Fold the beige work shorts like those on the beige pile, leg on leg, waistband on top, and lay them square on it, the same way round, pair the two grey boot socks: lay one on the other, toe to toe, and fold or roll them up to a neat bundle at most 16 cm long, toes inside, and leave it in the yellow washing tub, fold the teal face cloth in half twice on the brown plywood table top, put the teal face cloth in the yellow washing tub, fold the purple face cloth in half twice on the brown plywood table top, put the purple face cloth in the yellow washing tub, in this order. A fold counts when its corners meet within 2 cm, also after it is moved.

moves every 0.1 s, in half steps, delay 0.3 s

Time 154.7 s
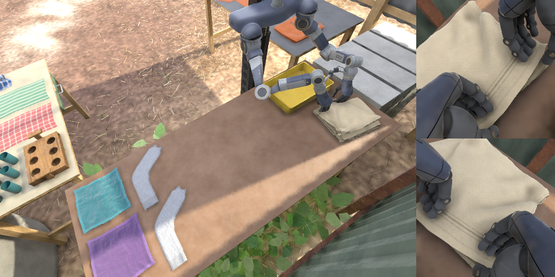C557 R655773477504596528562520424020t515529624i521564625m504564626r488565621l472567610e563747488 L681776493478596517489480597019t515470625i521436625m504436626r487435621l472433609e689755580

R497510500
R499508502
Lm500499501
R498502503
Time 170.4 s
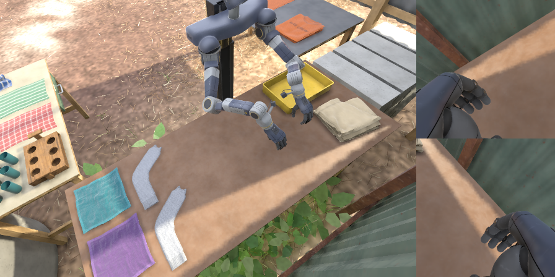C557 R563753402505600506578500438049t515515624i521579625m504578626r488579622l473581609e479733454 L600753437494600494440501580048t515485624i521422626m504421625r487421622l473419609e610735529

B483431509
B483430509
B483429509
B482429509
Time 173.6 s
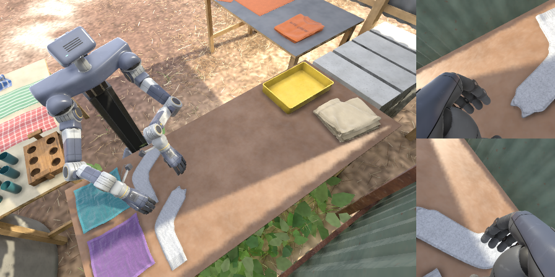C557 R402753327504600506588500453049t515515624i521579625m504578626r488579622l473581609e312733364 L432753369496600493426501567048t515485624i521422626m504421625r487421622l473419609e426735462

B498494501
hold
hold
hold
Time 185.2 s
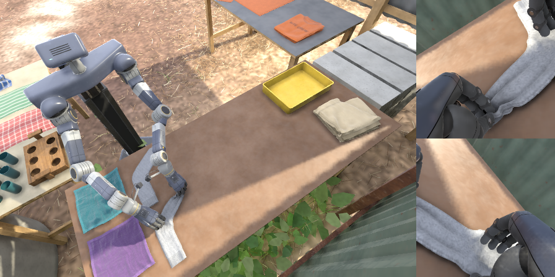C557 R411779314514599499589487455046t515516624i521577625m504578625r488578622l472580609e315741367 L432785349496600491429504571000t517453621i522441626m504446624r488450622l472448609e410740452

R501512503
R499516502
R499516502
R499510502
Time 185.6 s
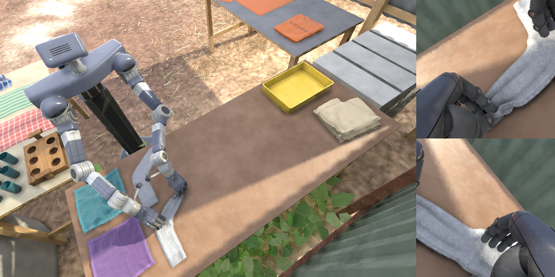C557 R410780314514599499588487455050t515515624i521579625m504579625r488579622l472581609e315742367 L432785349496600491429504571000t517453621i522441626m504446624r488450622l472448609e410740452

hold
hold
hold
hold
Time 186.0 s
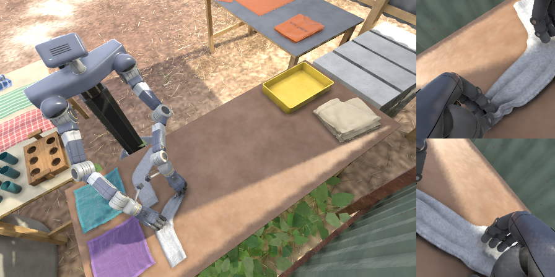C557 R410783314514599498588487455050t515515624i521579625m504579625r488579622l472581609e315742368 L432785349496600491429504571000t517453621i522441626m504446624r488450622l472448609e410740452

hold
R499500502
R499504502
hold
R501502503
R502502501
hold
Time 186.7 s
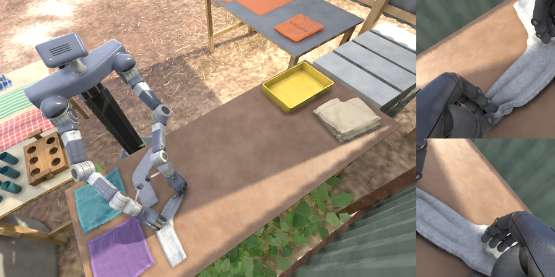C557 R410783314514599498588487455050t515515624i521579625m504579625r488579622l472581609e315743368 L432785349496600491429504571000t517453621i522441626m504446624r488450622l472448609e410740452

R499502502
hold
R499504502
hold
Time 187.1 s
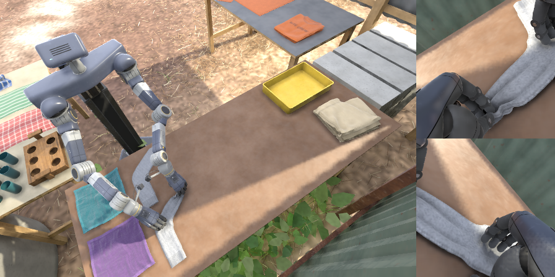C557 R411784314514599498588487455050t515515624i521579625m504579625r488579622l472581609e315743368 L432785349496600491429504571000t517453621i522441626m504447624r488450622l472448609e410740452

R499504502 Li497525489
hold
R499506502t500500501
hold
hold
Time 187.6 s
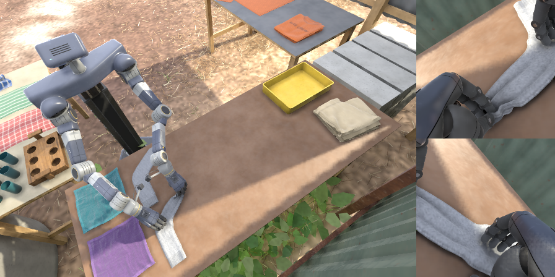C557 R410784314514599498588487455050t515515624i521579625m504579625r488579622l472581609e315743368 L433785349497600491429504571000t518453621i524442626m504447624r488450622l472448609e410740452

Rt501501500i500499500m500499500r500499500l500499500
Rt500503500i500498500r500498500l500498500
Rt501510499i500495500m500497500
Rt501518497i500491499m500496499
R502506501t501519497i500491499m500495499r500497500l500497500
R502504501t500512498i500493499m500495499
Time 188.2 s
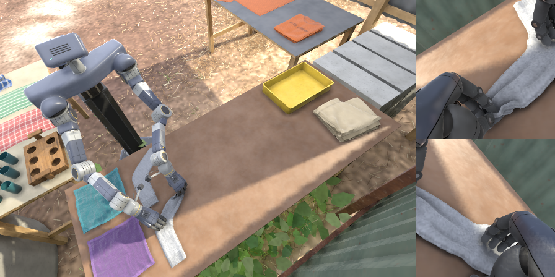C557 R410784314514599499588487455049t515515625i521578625m504578625r488579622l472580609e315743368 L432785349497600491429504571000t518453621i524442626m504447624r488450621l472448609e410739452

R502502501t499490502i500502501m500501501r500499500
Rt499488503m500499501r500497500l500497500
R499504502t499490503i500502501m500501501r500499500l500498500
R499508502t499496501i500499500r500492500l500493500
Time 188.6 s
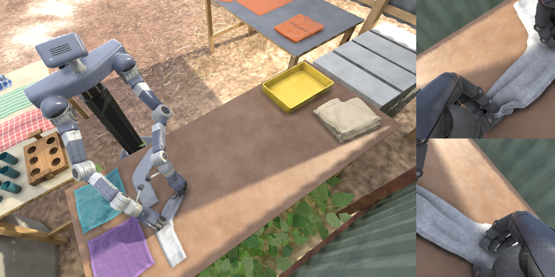C557 R411785314514599499588487455022t516534622i521568624m504572624r488575622l472577609e316743369 L433785349496600491429504571000t518453621i524442626m504447624r488450621l472448609e410740452

R499510502t500505499i500494499m500498499l501493500
Rt501514496i500490498m500495499r500494500
R501510503t502525492i500486496m500492498r500499500l500499500
Rt502521492i499488496m500493498r500498500l500498500
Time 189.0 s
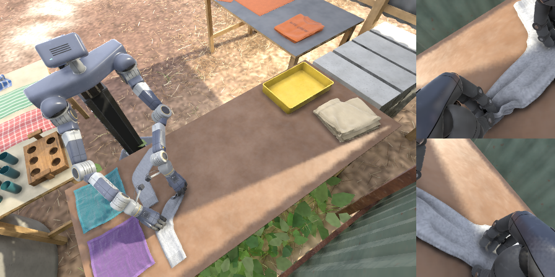C557 R411785314515599498588486455029t516528624i521570625m504573625r488570622l472572609e316742368 L432785349496600491429504571000t518453621i524442626m504447624r488450621l472448609e410740452

Rt501511496i499493498m500495499r500496500l500497500
R499504502t500502500i500496500l500496500
Rt500498501i500498500m500500501r500497500l500497500
Rt499496502i500499500r500497500l500497500
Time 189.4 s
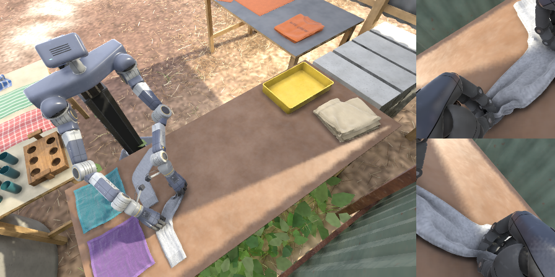C557 R411786314514599498588487455003t517545619i521560623m504566623r488566622l472568609e316743369 L432785349496600491429504571000t518453621i524442626m504447624r488450621l472448609e410740452

R497506501t499494503i500501501r500497500l500497500
Rt499495502m500500501r500498500l500499500
R499508502t499490504i501505502m500503502r500501500l500501500
Rt499490503i500503501m500498501
R499508502i500502501m500497501
Rt499496501i500499500m500501500r500498500l500498500
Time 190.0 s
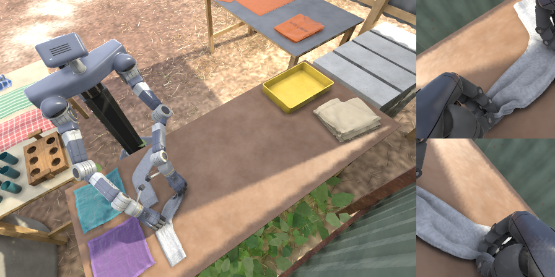C557 R412786314515599498588486455005t516542621i521559624m504565624r488561622l472562609e316743369 L432785349496600491429504571000t518453621i524442626m504447624r488450621l472448609e410740452

R497510501t500504499i500495498m500500499r500497500
Rt501513496i500491497m500497499l500498500
R499508502t502523490i499486495m500493498 Li495525489
Rt503526486i499485494m501492498
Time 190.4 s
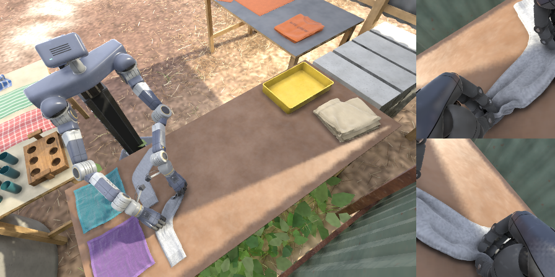C557 R412785314515599498588486455008t516540622i521561625m504564625r488561622l472563609e317742369 L432785349496600491429504571000t518453621i524442626m504447624r488450621l472448609e410740452

R499506502t504527484i499482493m501493498r500499500l500499500
R500506500t504528484m500493498l500498500 Lt504471483r500501500l500501500
Rr500498500
R499508502t504529483i499480492m500492497l500498500 Li497526488m501509496
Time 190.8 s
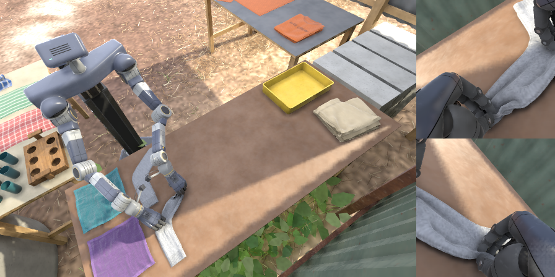C557 R412786313515599498588486455001t516544621i520559624m504561623r488559622l472561609e317742369 L432785349496600491429504571000t517453621i522442626m504447624r488450621l472448609e410740452

R499508502r500498500
hold
Ri503479492
Rt506529483l501499500
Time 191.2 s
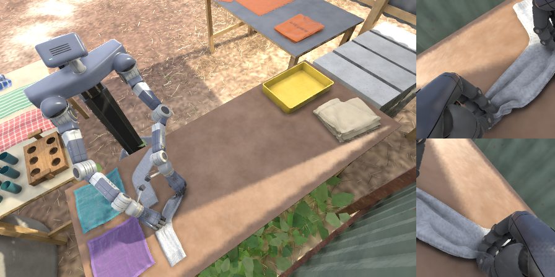C557 R412786313515599498588486455000t515545621i519559625m504560623r488557622l472559609e317742369 L432785349496600491429504571000t517452621i522442627m504447624r488451622l472449609e410740452

Rm501493498
Rt503530483i498479491r500499500
Rt503530482m500492497l500499500
Ri498478491m500492497
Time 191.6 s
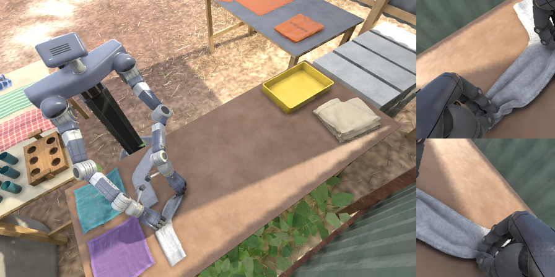C557 R412785313515599498588486455000t517545622i522559625m504559623r488556622l472558609e317742369 L432785349496600491429504571000t517453621i523442627m505447624r488451621l472449609e410740452

Rr500499500
Rt505530482
Rt505531482l500499500
Ri501477490m501492497
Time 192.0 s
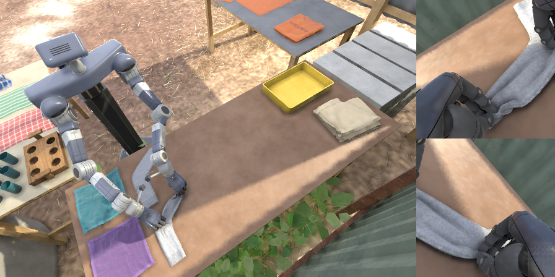C557 R413785313515599498588486455000t515545622i519559625m504559624r488555622l473557609e317742369 L432785349496600491429504571000t517453621i523442627m505447624r488451621l472449609e410740452

R497504501r500499500 L503504504
R497498501 L504494502
R499488502 L503480499
R500474500 L503464499
R500464500 L501454498
R499464502 L501454498
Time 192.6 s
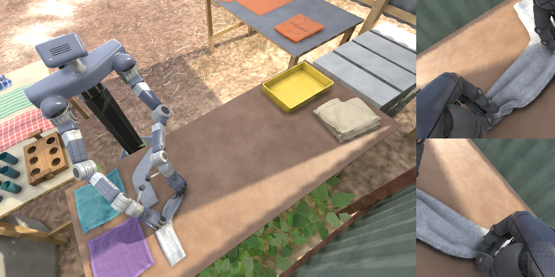C557 R412785313515599498588486455000t517545622i522559626m504559624r488555622l473556609e317742369 L433785349496600492429503571000t517452621i523442627m505447625r488451621l472449609e410739451

R499466502 L502454496
R500466500 L504456497
R502470501t503532481 L504462497
R501478503 L501472498
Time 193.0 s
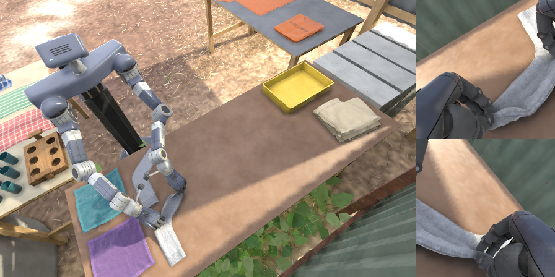C557 R413780313514599498588487455000t517545622i522559626m504559624r488554622l473556609e317740367 L433776348496600492429503571000t517452621i523442627m505447625r488451621l472449609e411736450

R501486503 L500482500
R499492502 L499492502
hold
hold
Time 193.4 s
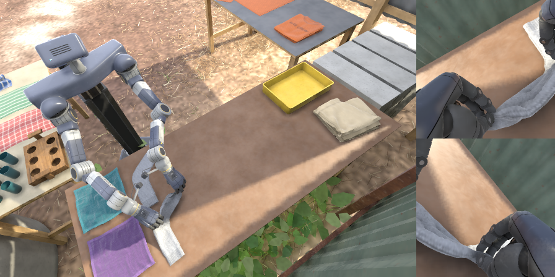C557 R413773312514599498588487455000t517545622i522559626m504559624r488554622l473556609e318737366 L434768347496600492429503571000t517452621i523442627m505447625r488451621l472449609e411732448

hold
R498496504 L500494504
R498492504498500499500 L500488504498500499500
R498486504 L498478504
R499480506498500499500 L498468504498500499500
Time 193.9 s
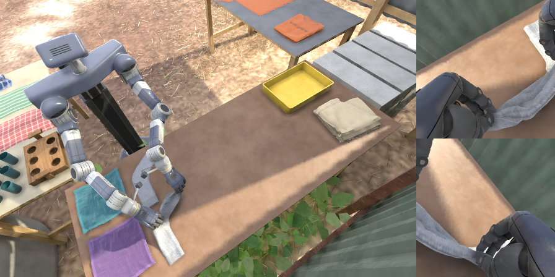C557 R413773312514599499588487455000t517545622i522559626m504559624r488554622l473556609e318737366 L434768347496600492429503571000t517452621i523442627m505447625r488451621l472449609e411731448

R499470506 L499456502496500498500
R496464507496500498500 L499448502496500498500
R496460509 L498442504496500498500
R493458510496500498500 L498438504496500498500e510472498
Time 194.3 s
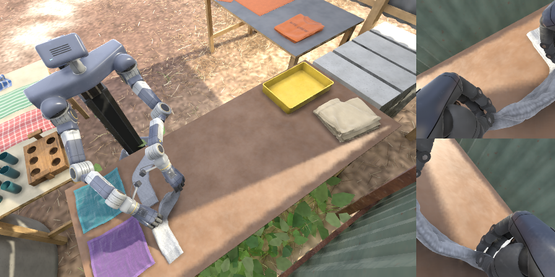C557 R413770313515599497588486455000t517545622i522559626m504559624r488554622l473556609e317737366 L434762347497599490429505571000t517452621i523442627m505447625r488451621l472449609e412730448

R495454511496500496500 L498436504496500498500
R493454514e491488491 L498436504496500498500
R493454514496500498500 L498438504496502498500
R493454514496500498500 L498438504496502498500
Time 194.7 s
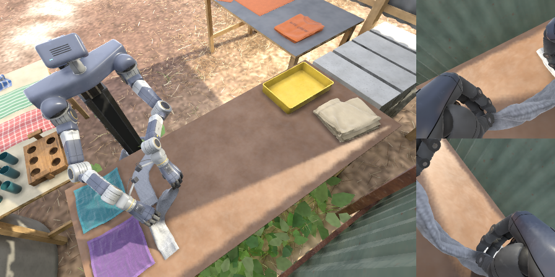C557 R412760314517598494588482456000t517545622i522560626m504559624r488554622l473556609e315736364 L434748347499599487429508570000t517452621i523442627m505447625r488451621l472449609e414724447

R492454516496500498500 L498438504495500497500
R489452517496500498500 L498440504
R490450520496500498500m500491496 L500438504496500498500
R490446520495500497500 L497436505495500497500
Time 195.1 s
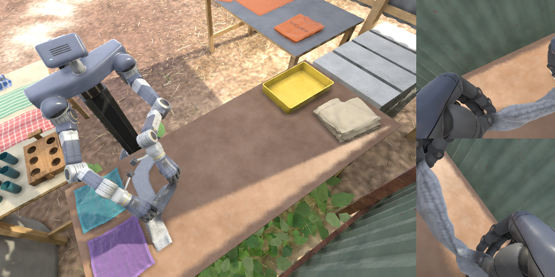C557 R411751316519598492588480456000t517545622i522560626m504559624r488554622l473556609e313735363 L434736347499599485430510571000t517452621i523442627m505447625r488451621l472449609e415720446

R488440523495500497500 L495432511496500496500
R485436526495500497500e490480488 L492428516496500496500
R483436530496500496500 L490428520495500497500e507468504
R482440531496498496500 L488434523495500497500e510472507
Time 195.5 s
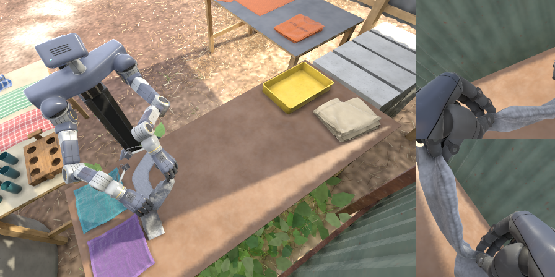C557 R408738320521597488587476457000t517545622i522560626m504559624r488554622l473556609e311732361 L433721347502598481430515570000t517452621i523442627m505447625r488451621l472449609e415712445

R481452533495498497500 L487448525495500497500
R481466533496500498500 L487466527495500497500
R481488533 L484490532496500498500
R480508535498500499500 L480510535
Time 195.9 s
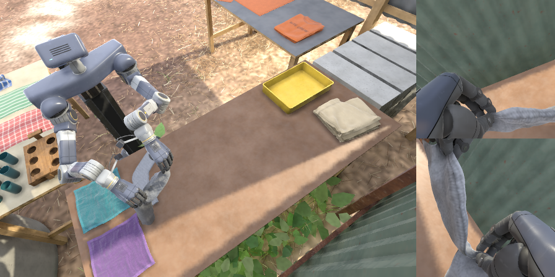C557 R404726326524596485587472459000t517545622i522560626m504559624r488554622l473556609e308729359 L431707351504597477431519569000t517452621i523442627m505447625r488451621l472449609e417707446

R481522538 L479524538
R480528535 L476530539
R481530533503500504500 L477534542502500501500
R481530533 L477534542504500502500
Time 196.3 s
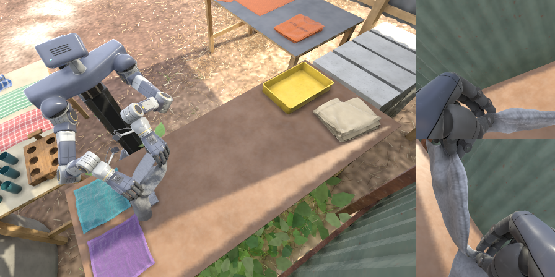C557 R401726333525595483586471459000t517545622i522560626m504559624r488554622l473556609e305732360 L427707357505597476431521569000t517452621i523442627m505447625r488451621l472449609e419710448

R482530531504500502500 L478534540504500502500
R482530531504500502500 L476534539504500502500e511530523
R481528533504500502500 L475536541504500502500
R481528533e483522512 L477536542504500502500
